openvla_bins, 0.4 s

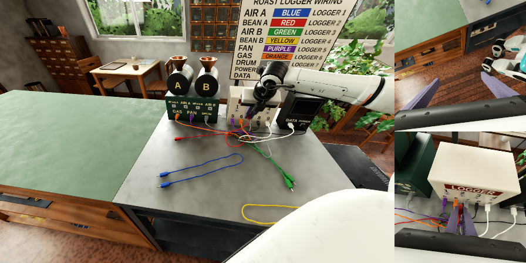R 241 -75 645, 7 33 94, 99 10 -11, 12. L -468 248 144, 10 58 81, 93 23 -28, 128. Base. Head -29 40. Camera 1303, 0 -76 -64

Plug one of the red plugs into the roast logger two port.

130 121 136 128 128 128 0 128 128 128 128 128 128 255 128 128 128 128 128
